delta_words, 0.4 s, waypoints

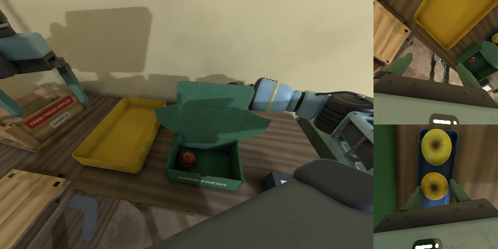R 124 461 445, -34 94 -4, -14 0 99, 67. L -294 163 220, 0 100 0, 94 0 35, 110. Base. Head -20 46. Camera 504, 0 72 70, 100 0 0

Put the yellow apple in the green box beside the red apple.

R up 1 tipaway 0 close 7 B500500500
